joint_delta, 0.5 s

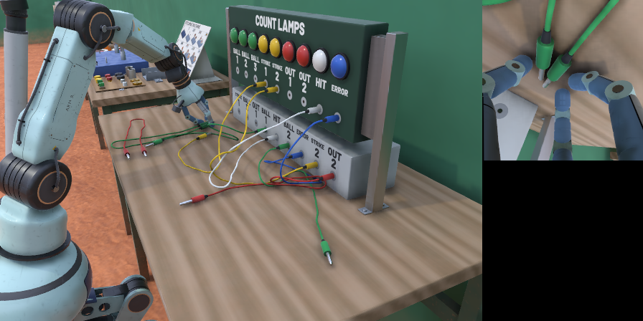R joints -40 14 95 -34 44 -42, 505 305 17, 42 2 -91, -17 98 -5, 33, tips 0 -44 150, 10 10 146, -13 8 146. Torso joints 18. Base. Camera 113 -923 473, 35 83 -43, 91 -41 -3

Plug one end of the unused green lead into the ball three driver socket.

R494486503506511482495t500512495i507493501m500500500 B500500500
